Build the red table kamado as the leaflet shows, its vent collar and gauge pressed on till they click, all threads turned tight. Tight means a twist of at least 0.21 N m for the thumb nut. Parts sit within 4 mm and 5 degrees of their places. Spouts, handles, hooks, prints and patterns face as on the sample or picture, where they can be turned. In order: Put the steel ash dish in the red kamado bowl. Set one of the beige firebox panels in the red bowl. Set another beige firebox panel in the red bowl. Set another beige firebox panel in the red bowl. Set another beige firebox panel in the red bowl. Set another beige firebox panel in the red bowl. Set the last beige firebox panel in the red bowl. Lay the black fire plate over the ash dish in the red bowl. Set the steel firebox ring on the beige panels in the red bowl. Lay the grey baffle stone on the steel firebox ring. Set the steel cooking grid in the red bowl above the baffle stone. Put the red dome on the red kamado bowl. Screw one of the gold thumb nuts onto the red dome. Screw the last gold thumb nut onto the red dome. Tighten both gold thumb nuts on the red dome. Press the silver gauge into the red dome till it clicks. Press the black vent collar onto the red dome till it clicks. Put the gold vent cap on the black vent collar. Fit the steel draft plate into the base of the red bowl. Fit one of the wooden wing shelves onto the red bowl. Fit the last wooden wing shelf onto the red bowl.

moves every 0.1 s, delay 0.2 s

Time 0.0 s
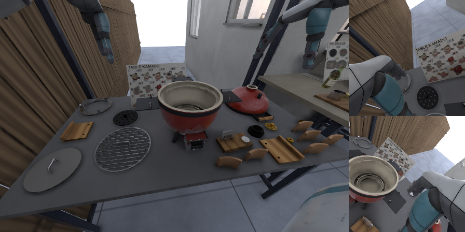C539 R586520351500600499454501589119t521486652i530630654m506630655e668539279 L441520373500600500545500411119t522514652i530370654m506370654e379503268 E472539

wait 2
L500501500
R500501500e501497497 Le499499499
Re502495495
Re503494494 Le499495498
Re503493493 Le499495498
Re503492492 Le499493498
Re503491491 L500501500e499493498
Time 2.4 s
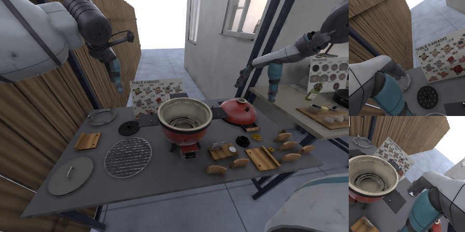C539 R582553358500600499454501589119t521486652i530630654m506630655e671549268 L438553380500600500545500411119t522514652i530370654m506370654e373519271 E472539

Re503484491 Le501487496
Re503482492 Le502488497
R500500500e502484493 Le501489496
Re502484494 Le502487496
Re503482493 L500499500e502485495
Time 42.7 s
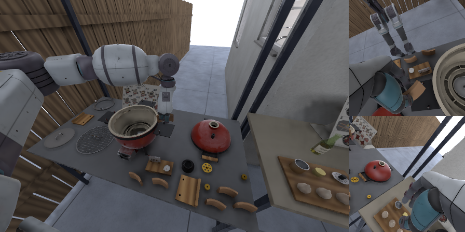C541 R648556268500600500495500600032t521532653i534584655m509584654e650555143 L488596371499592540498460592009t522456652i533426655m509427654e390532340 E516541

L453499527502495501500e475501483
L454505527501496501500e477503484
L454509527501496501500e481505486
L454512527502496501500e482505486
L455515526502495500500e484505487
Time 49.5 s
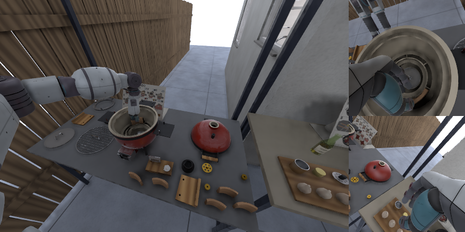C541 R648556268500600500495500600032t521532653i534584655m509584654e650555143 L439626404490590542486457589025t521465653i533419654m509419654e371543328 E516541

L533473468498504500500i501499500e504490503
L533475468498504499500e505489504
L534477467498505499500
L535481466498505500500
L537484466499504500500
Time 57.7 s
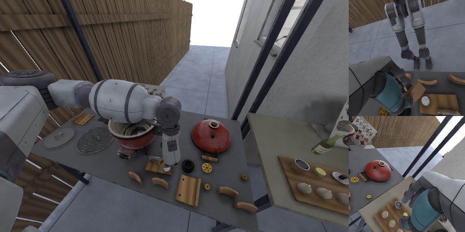C541 R648556268500600500495500600032t521532653i534584655m509584654e650555143 L492620323489593535473463589009t522457652i534427654m509430655e385544338 E516541

L461477525501487502500e465490472
L461478526501487502500e469491472
L462479529501487502500t500487496m500510494e473492474
L462482530501487501500e477494475
L462486533501486501500e481497478
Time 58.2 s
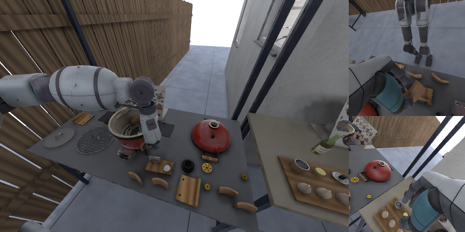C541 R648556268500600500495500600032t521532653i534584655m509584654e650555143 L470607337480592533453461579009t522457652i534427654m509430655e364538322 E516541

L464488536501486501500e485497482
L466493539501487502500e490499488
L468496542501487502500e493499492
L470501543501487502500e496500496
L472504544501487502500e501501501
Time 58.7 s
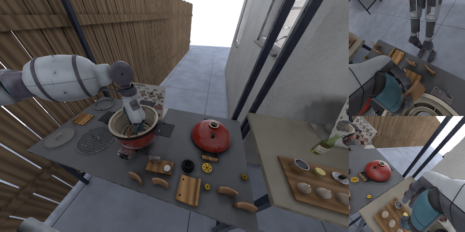C541 R648556268500600500495500600032t521532653i534584655m509584654e650555143 L450600356471592527435460564009t522457652i534427654m510430654e354536311 E516541

L473506545501487502500e503501504
L474508546502487502500e505501506
L474513544502488502500e507503508
L476518541501490501500e506503507
L479532529501493501500
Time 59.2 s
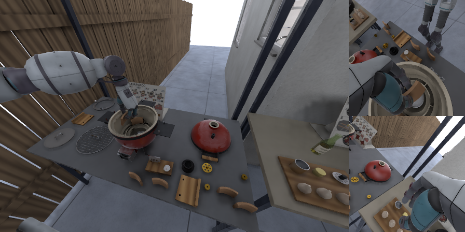C541 R648556268500600500495500600032t521532653i534584655m509584654e650555143 L434602380463591519422458546009t522457652i534427654m510430654e354537312 E516541

L483542518501496501500
L488541509
L492539503
L495535501e501507501
L497532500e502506502
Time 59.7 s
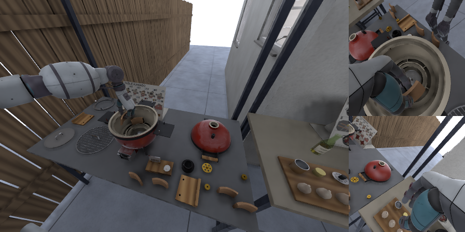C541 R648556268500600500495500600032t521532653i534584655m509584654e650555143 L424619394460590514417457536009t522457652i534427654m510430654e357541314 E516541

L498526500e502506502
L499519500
L500510500
hold
hold
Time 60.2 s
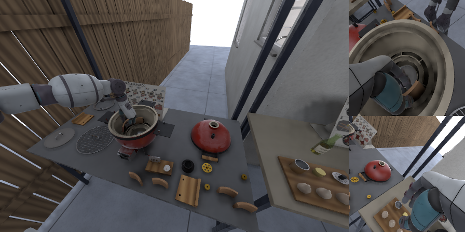C541 R648556268500600500495500600032t521532653i534584655m509584654e650555143 L421635395459590515417457536009t522457652i534427654m510430654e357545315 E516541

hold
hold
L500501500498500498500
L501502500497499496500
L501504500497499497500
L500505500498500498500
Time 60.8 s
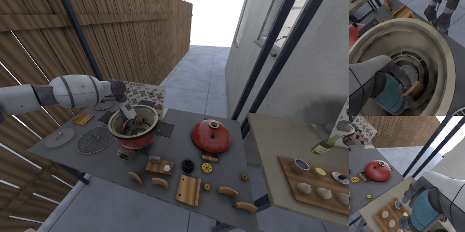C541 R648556268500600500495500600032t521532653i534584655m509584654e650555143 L422635395461591514417458537009t522457652i534427654m510430654e358545316 E516541

L500505500499500499500
L500504500
L500505500
L499505500
L498505500500500501500
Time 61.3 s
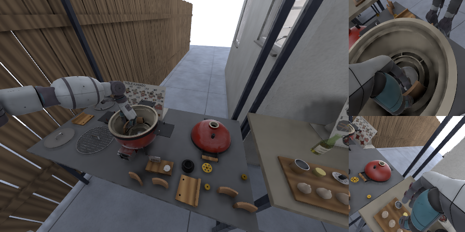C541 R648556268500600500495500600032t521532653i534584655m509584654e650555143 L422638395464593511415462537009t522457652i534427654m510430654e358547316 E516541

L497504501501500503500
L496504501501500503500
L496503501501500503500
hold
hold
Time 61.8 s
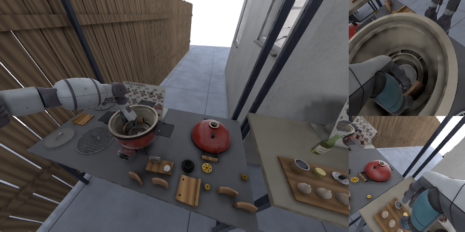C541 R648556268500600500495500600032t521532653i534584655m509584654e650555143 L421641395461591512416460537009t522458652i534427654m510430654e359547317 E516541

hold
Lt500493498i500503499m499505498
Lt500499500i500499500m500500501
L499501500t500501500m500499500
Li500499500
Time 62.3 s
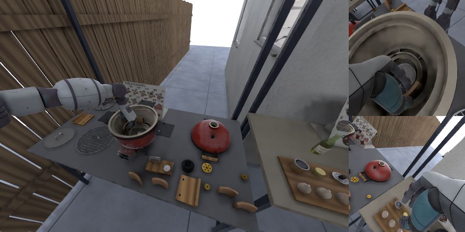C541 R648556268500600500495500600032t521532653i534584655m509584654e650555143 L420641395460591512417458537010t521459653i534428654m510430653e359547317 E516541

Li500499500m500499499
Lt500500499i500498500m500498500
Lt500502499i500496500m500496500
Lt500503500
Lt500502500
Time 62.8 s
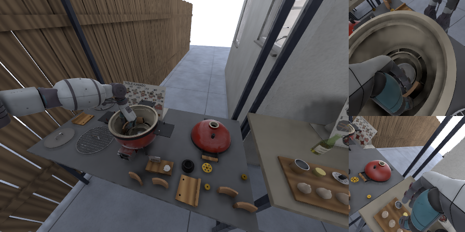C541 R648556268500600500495500600032t521532653i534584655m509584654e650555143 L420641395460591512417458536014t521461653i534426654m510428653e359547317 E516541

hold
hold
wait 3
L500495500
L501487500
L504477499
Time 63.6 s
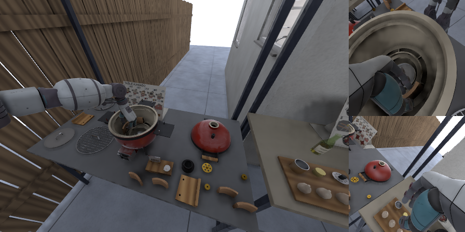C541 R648556268500600500495500600032t521532653i534584655m509584654e650555143 L420641395460591512417458536019t521464652i534422654m510425653e359548317 E516541

L510469496e499488500
L519465490500503500500t500505501i500495501m500492501
L529466481500508500500i500494500m500491501
L535471473499511500500i500495500
L537474470499512499500t500501500
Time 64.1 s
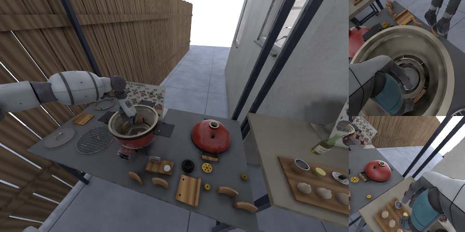C541 R648556268500600500495500600032t521532653i534584655m509584654e650555143 L424628393460591513417458538022t521465652i534421654m510423654e358543316 E516541

L537478469499513499500i500499500m499499500e503493504
L537479468499514499500e505492506
L538480468499514498500e508494508
L540482468499514498500e510495510
L540488466499515499500e513496513
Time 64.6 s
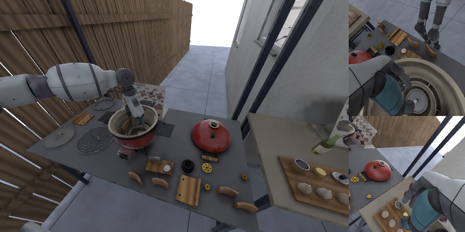C541 R648556268500600500495500600032t521532653i534584655m509584654e650555143 L444614377465591522428459556031t521468653i534416654m509416654e359539317 E516541

L540492466499515499500e515498515
L540495466498514499500e518499517
L541499466498514499500e520500519
L541502466499514498500e524501520
L541506466499514498500e526503521
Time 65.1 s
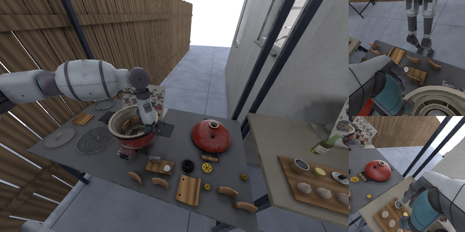C541 R648557268500600500495500600032t521532653i534584655m509584654e650555143 L465608359474592530445461574031t521468653i534416654m509416654e366538324 E516541

L540508466499514499500e531504523
L540510466498514499500e532505523
L540510467498514499500e536506523
L540511467499514499500e539506523
L540512467499514498500e541508522
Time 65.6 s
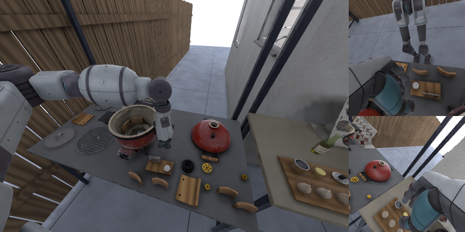C541 R648556268500600500495500600032t521532653i534584655m509584654e650555143 L487611340484593534466462586031t521468653i534416654m509416654e382539336 E516541

L540511467498513498500e544509521
L539510467498513499500e547509519
L539510467499514499500e550509517
L540511467499514499500e552509516
L540512466499514499500e555512513
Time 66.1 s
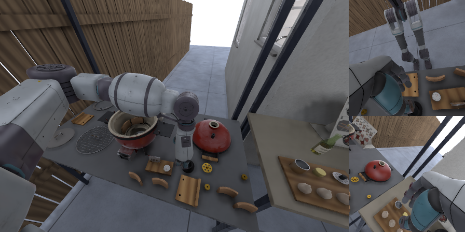C541 R648556268500600500495500600032t521532653i534584655m509584654e650555143 L509617321494594535489465593031t521468653i534416654m509416654e406543347 E516541

L540510467499514499500e556511510
L540510468499514499500e557510507
L538512468498513499500e555512504
L535509471498512499500e550510501
L528507477499510499500
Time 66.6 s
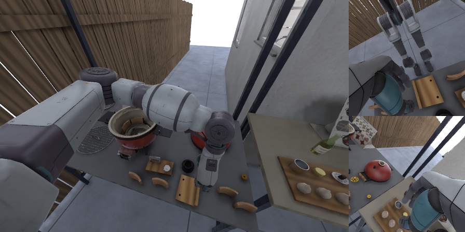C541 R648557268500600500495500600032t521532653i534584655m509584654e650555143 L531623303504594534514466593031t521468653i534416654m509416654e437549354 E516541

L519505484500507499500
L510503490499504499500
L504501496
hold
L500500501500500500500
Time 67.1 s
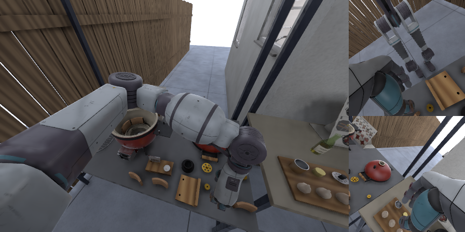C541 R648556268500600500495500600032t521532653i534584655m509584654e649555143 L544627291510595531528467590031t521468653i534416654m509416654e456553353 E516541

hold
B500501500
B500504500
B500509500
B500515500
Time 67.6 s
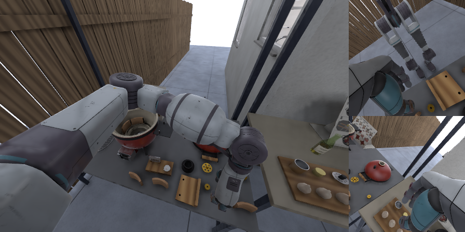C541 R648556268500600500495500600032t521532653i534584655m509584654e649555143 L545627291510595531528468590031t521468653i534416654m509416654e456553353 E516541

B501520501
B501524501
B500527500
B500530500
B501533501
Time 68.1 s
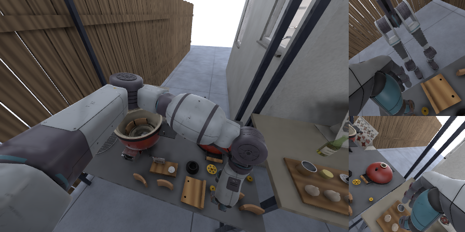C541 R648556268500600500495500600032t521532653i534584655m509584654e649555143 L545627291510595531528468590031t521468653i534416654m509416654e457553353 E516541

B501535501
B501536501
B501537501
B501537501
B500536500
